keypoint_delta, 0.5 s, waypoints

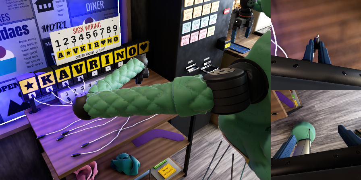R 596 563 1323, 0 100 0, 85 0 52, 110. L 1 847 1309, -6 91 42, 99 0 14, 13. Base. Camera 928, -1 57 82, 100 2 0

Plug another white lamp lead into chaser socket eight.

R499500500501500500501500500 L419526562442500491473500478 B500500500
